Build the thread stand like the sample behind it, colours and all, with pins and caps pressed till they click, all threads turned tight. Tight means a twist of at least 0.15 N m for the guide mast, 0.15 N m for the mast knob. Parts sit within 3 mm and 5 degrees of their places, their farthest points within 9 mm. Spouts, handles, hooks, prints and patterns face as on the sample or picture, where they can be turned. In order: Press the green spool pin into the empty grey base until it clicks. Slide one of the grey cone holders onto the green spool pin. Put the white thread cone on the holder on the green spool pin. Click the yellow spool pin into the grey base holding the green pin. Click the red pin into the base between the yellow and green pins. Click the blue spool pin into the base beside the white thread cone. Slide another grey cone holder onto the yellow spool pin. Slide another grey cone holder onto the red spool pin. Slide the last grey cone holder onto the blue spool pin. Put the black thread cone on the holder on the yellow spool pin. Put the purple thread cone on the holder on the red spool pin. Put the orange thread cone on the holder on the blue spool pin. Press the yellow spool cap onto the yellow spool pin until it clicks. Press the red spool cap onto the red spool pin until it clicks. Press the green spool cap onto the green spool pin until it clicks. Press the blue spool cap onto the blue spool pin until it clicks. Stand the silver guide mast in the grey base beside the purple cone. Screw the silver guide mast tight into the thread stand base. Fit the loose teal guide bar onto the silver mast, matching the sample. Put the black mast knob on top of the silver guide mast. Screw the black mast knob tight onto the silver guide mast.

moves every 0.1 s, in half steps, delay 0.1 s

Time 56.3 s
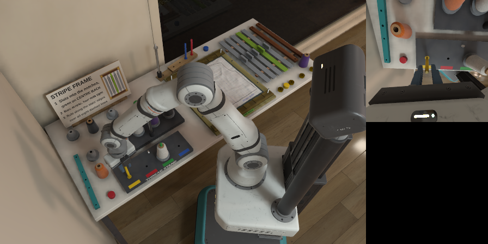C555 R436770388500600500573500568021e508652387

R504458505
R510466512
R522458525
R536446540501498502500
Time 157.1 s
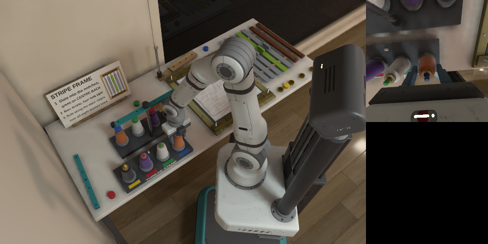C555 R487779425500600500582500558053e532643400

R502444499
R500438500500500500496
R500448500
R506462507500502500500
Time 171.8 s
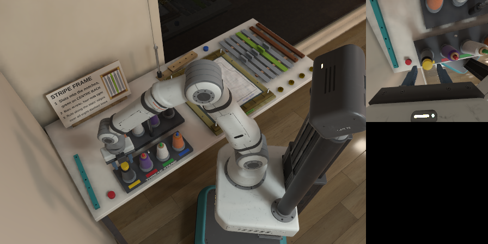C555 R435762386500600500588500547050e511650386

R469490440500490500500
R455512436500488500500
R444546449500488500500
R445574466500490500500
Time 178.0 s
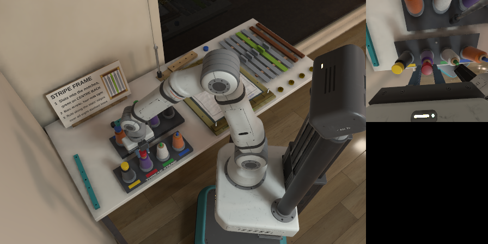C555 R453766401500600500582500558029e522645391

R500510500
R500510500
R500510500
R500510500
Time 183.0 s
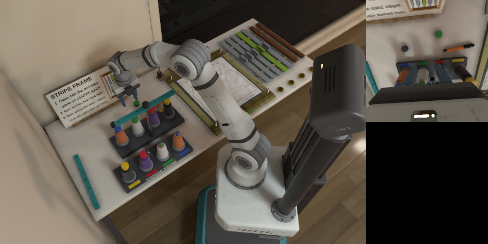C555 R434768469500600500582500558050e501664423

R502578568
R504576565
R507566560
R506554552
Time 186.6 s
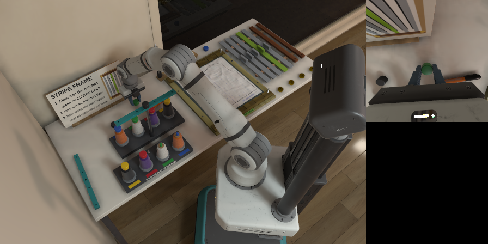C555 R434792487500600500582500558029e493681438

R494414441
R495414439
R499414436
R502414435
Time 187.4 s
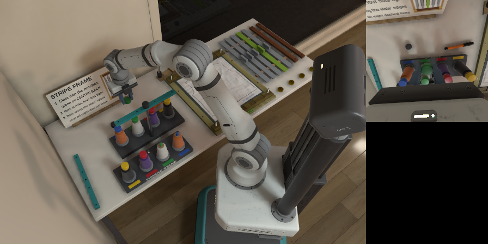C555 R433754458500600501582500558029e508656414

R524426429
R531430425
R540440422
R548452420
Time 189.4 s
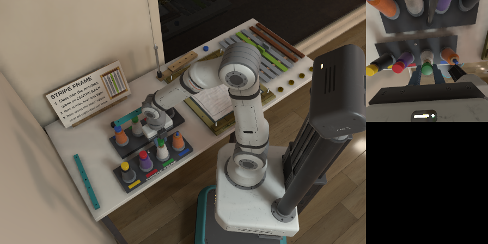C555 R470765413500600500582500558029e535642393

hold
R500500500
R501504502
R499508502
R498510501
R500510500
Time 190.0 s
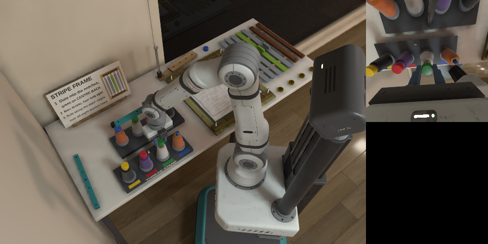C555 R470766413500600500582500558029e533642393

R502510499
R502510499
R500510500
R500510500
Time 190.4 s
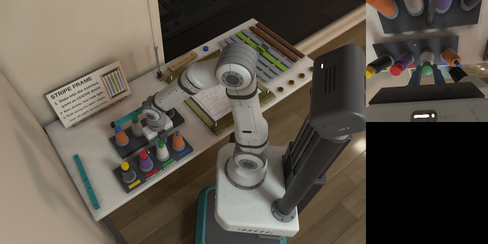C555 R470768413500600500582500558029e532643394

R500510500
R500510500
R500514500
R500518500
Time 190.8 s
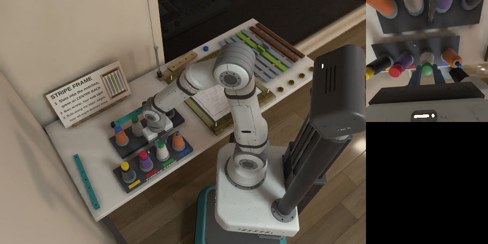C555 R470769413500600500582500558029e531643394

R500520500
R502524499
R500500500
hold
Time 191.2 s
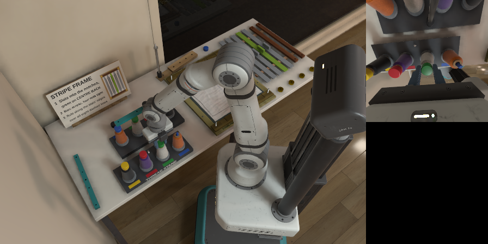C555 R470770413500600500582500558029e531643394

hold
hold
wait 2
R502502499
R502506499
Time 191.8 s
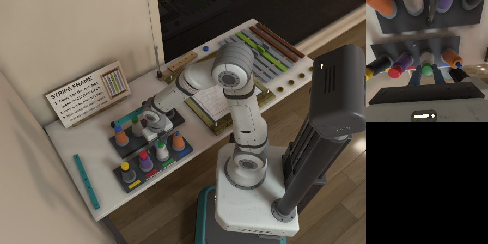C555 R470770413500600500582500558029e530643394

hold
hold
hold
R500504500500500500510
R500502500500500500506
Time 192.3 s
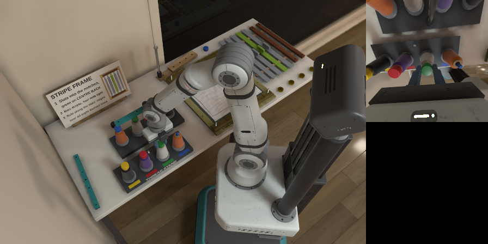C555 R470770413500600500582500558029e531643394

hold
hold
R502498499500500500506
R500488500
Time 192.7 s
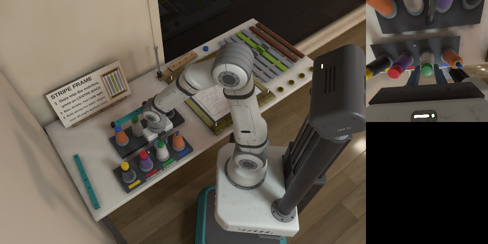C555 R470770413500600500582500558035e530643394

R500474500500500500515
R502468499
R505468505
R516466518500502500500
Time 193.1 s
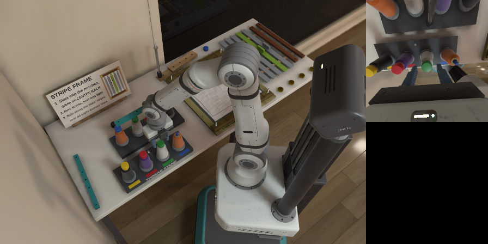C555 R471764413500600500582500558050e536642393

R529464536500504500500
R547464555502506501500
R560468572502508501500
R566476581502508501500
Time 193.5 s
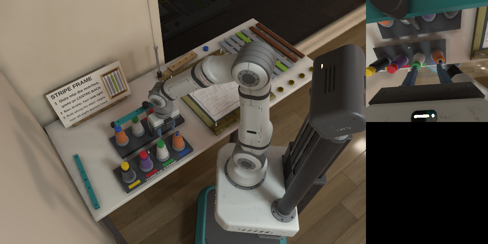C555 R480757425498600501584501554050e546640391

R568486587504508501500
R565494590504508501500
R561502593504508501500
R558508596504510501500
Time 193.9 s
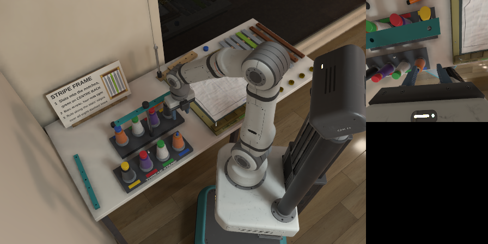C555 R494755444497600503587501549050e550640392

R556512596504510501500
R555514599504508501500
R553516599506508500500
R547518601506510500500
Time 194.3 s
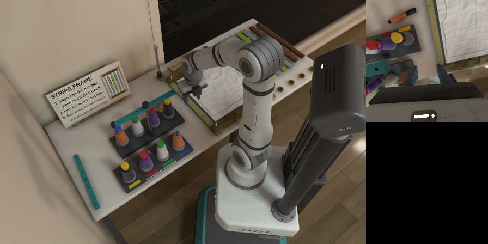C555 R506758465496600506590501543050e547641400

R543522602504510501500
R542524605504510499500
R540524605504510499500
R534524605506508500500
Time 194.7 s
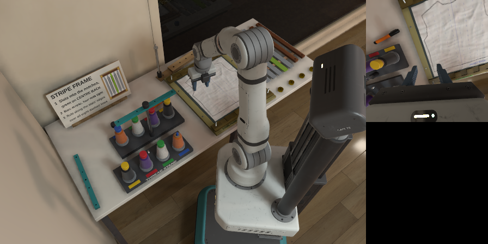C555 R516762488496600509593500536050e544645416

R530526606506508500500
R528528608504510501500
R526528609504510501500
R522528608504508501500
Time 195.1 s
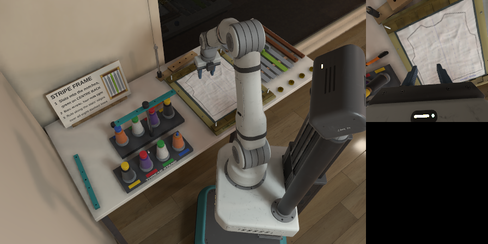C555 R522768511496599512596500530050e543652433

R518528609506508500500
R514530610506510500500
R512530611504510501500
R508528610504508501500
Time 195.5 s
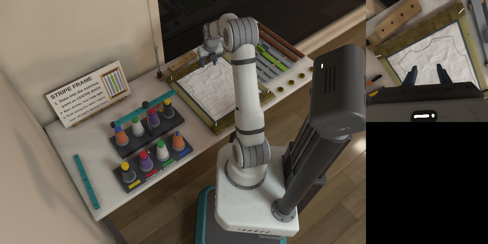C555 R525773531496599515597500524050e543660446

R506528610504508501500
R502530612506508500500
R500530610506508500500
R495530609504510501500
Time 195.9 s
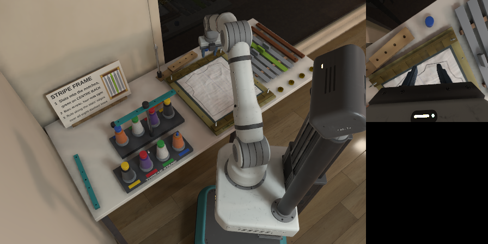C555 R527779558497598518598500517050e542679466

R494530610504510501500
R492532604504508501500
R491532594504506501500
R491532571504504501500
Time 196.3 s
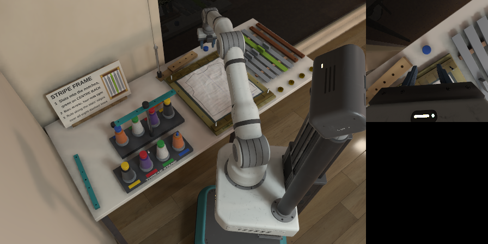C555 R526786580497598520599500511050e541704479

R492532546504504499500
R496528522
R498522507
R501512502
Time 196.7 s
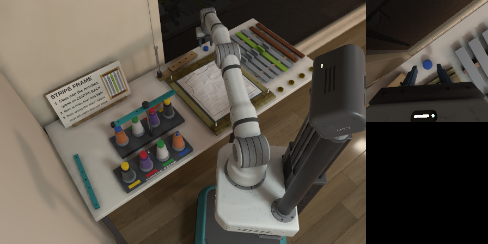C555 R525792586498598521600500509050e540717483

hold
hold
hold
R500506500
R501514502
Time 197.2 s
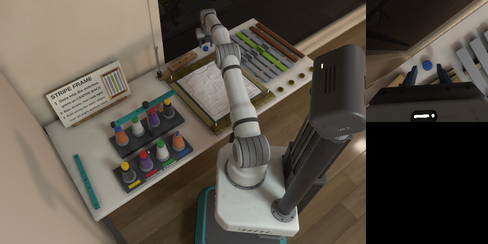C555 R525792586498598522600500509050e540717483

R501522504
R501524504
R501520502
R500514500
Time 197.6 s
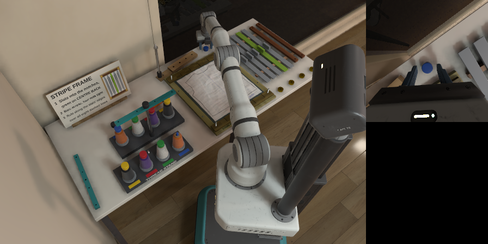C555 R525797587498598522600500509050e540721484

hold
hold
R500500500500500500460
R500500500500500500460
R500500500500500500460
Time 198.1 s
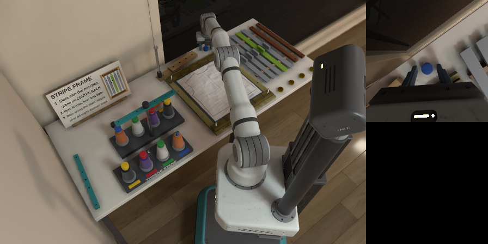C555 R525798587498598522600500509047e540721484

R500498500500500500460
R500498500500500500462
R500500500
R500498500
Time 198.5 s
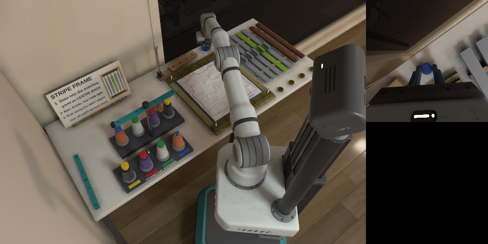C555 R525798587498598522600500509028e540721484

R500488500
R501474496
R500456477
R500446454
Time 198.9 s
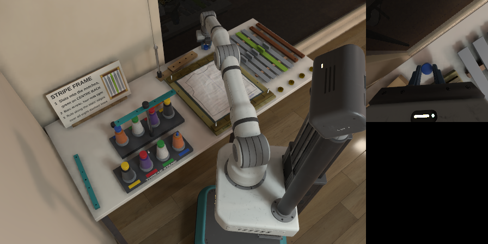C555 R525793585498598522600500509028e540714483

R500444427
R499454407
R496460397
R495466395498500501500
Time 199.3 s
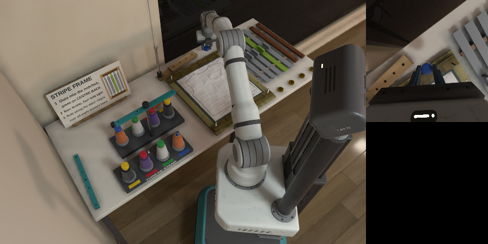C555 R525782567498597523600500509028e540686470

R494470396
R491472394
R489474395
R489474395
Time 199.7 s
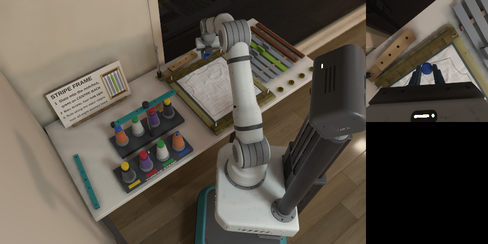C555 R523777547498597523600500509028e541672459

R487474396
R485474396
R481474397
R481474397
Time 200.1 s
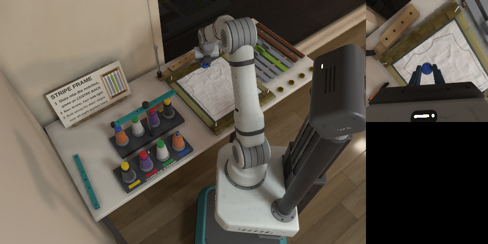C555 R520770521498597522600500509028e541655438

R480476398
R478476398
R476476399
R476476399
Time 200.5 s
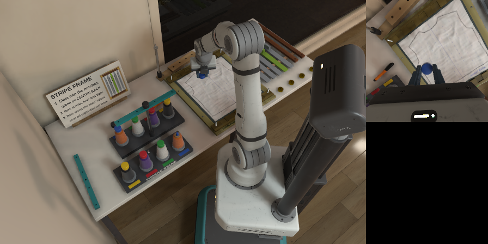C555 R515765502498597522600500509028e541648425

R474476399
R470478400
R467480399
R466482400
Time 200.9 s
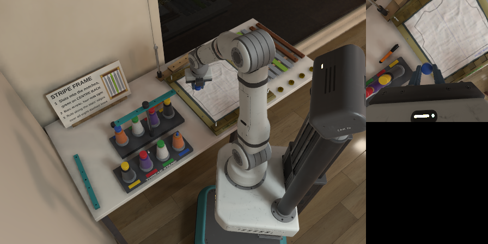C555 R509760479498597522600500509028e544642407

R466484400
R464486402
R460490401
R458496402
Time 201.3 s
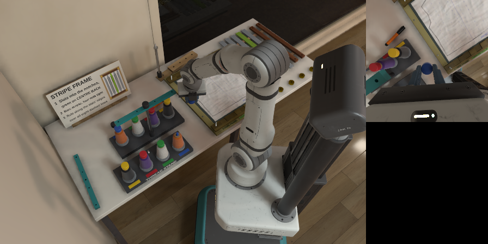C555 R501757455498597522600500509028e552640391

R456504402
R456510404
R459514414
R462518425
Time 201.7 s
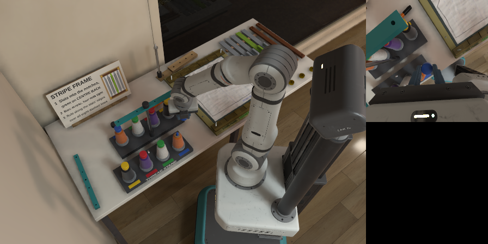C555 R492759434498597522600500509028e554640387

R470520444
R479518462
R488518480500500500500
R494518493
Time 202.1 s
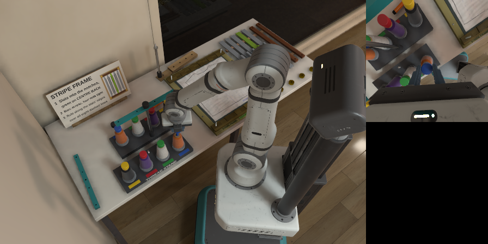C555 R488763425498598522600500509028e550640389

hold
hold
hold
hold
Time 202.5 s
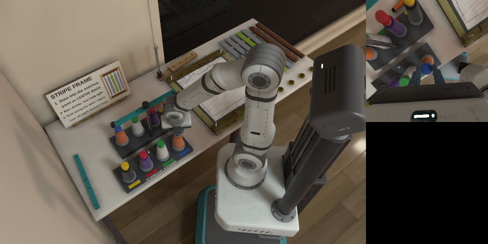C555 R487764425498598522600500509028e549640389

hold
R501502502
R501506502
R501508502
R502510501
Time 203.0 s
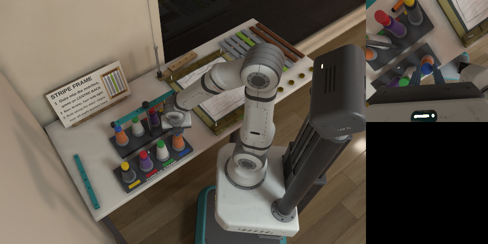C555 R487765425498598522600500509028e548640390

R502510499
R500510500
R500510500
R500510500
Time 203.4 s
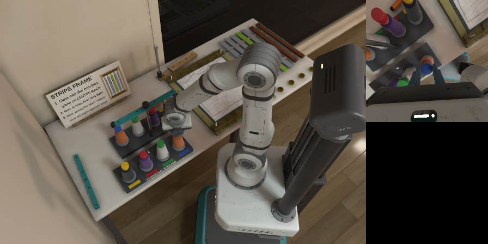C555 R487768425498598522600500509028e546640390

R500510500
R500510500
R500510500
R500514500
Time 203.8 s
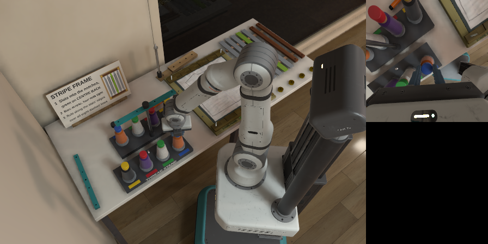C555 R487769425498597522600500510028e544640391

R500518500
R500522500
R498500501
R500500500
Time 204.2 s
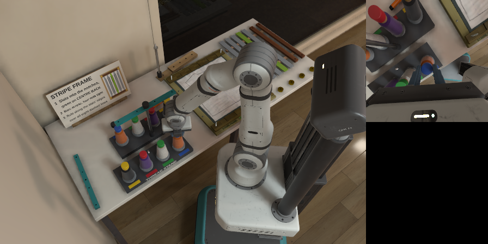C555 R487770425497597522600501509028e544640391

hold
hold
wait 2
R502504499
R502508499
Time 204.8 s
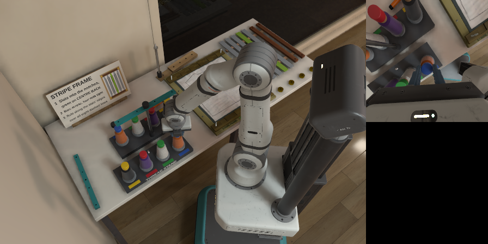C555 R487770425497597522600500510028e544640391

hold
hold
R502506501
R502502501499500498510
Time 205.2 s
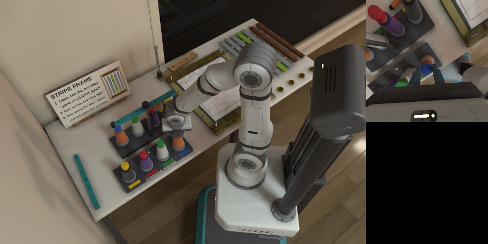C555 R487770425497597522600501510028e544640391

R502502499499500498506
hold
hold
R498498501500500500507
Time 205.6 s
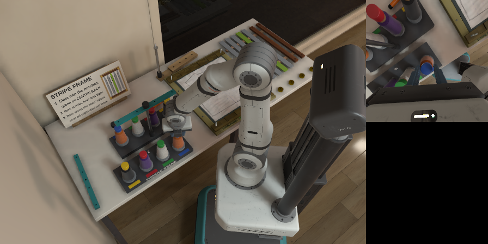C555 R487770425498598522600500510034e544641391

R498488501
R500472500500500500509
R501448502
R498428509498498501500
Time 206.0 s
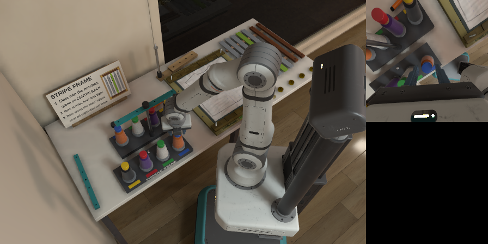C555 R487764425498598522600500510043e550640389

R496414522498494499500
R491410536496488499500
R486418552493484498500
R482428568493480498500
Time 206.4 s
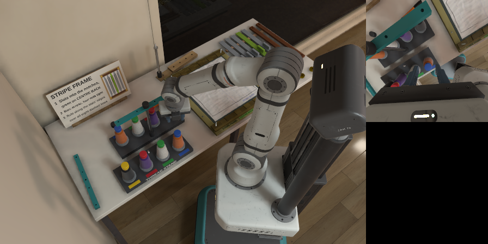C555 R485745433496598518598500518043e559640385

R479442581493476498500
R477456588493476498500
R477470594493476498500
R476480598493476498500
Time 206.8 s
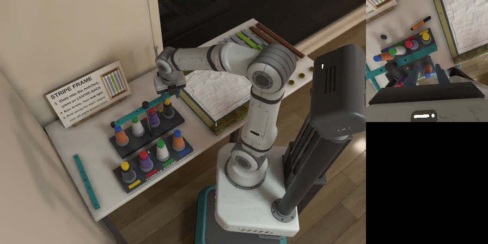C555 R481735449495599513595500533043e553640388

R476490600495476495500
R476498600495478495500
R476504598495480497500
R476506598495482497500
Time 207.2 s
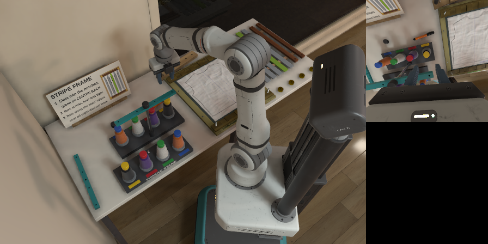C555 R475733473496600506586500550043e537643406

R478508600497484497500
R476510600498484499500
R476510600498486499500
R476508600498488499500
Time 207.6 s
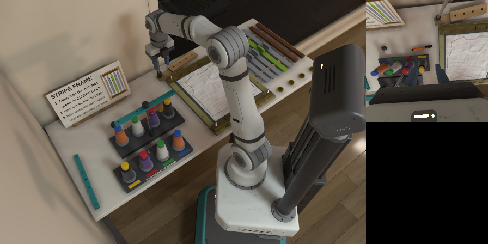C555 R470735495498600502580500560043e527651423

R476508600499490498500
R476508600499490498500
R476506600499492498500
R476506598499494498500
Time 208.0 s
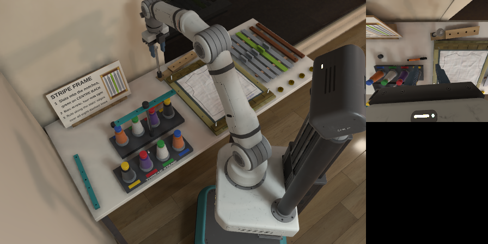C555 R465737517500600500575500566043e518665441

R479504587500496500500
R483500573500498500500
R488500553500498500500
R491504536
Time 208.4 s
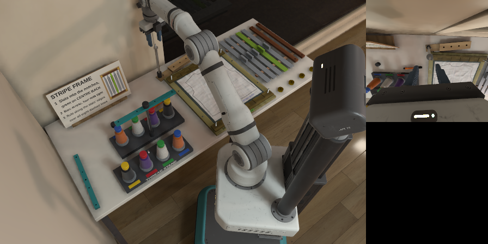C555 R461737533500600499573500568043e511681455

R496508516
R499512504
R500508500
hold
